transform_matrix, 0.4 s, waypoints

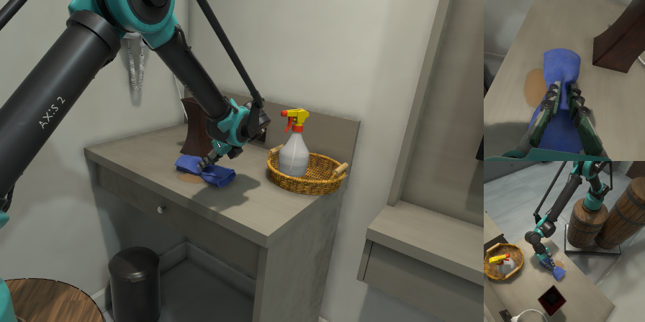R 562 617 32, -46 48 -75, 72 69 0, 15. Camera 519 -390 462, 14 92 -38, 99 -13 7
matrix: -0.520 0.719 -0.461 0.562 0.537 0.695 0.478 0.617 0.664 0.002 -0.748 0.032; gripper: 0.015

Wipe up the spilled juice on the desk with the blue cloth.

matrix: -0.522 0.717 -0.462 0.504 0.532 0.697 0.480 0.627 0.666 0.005 -0.746 0.031; gripper: 0.008
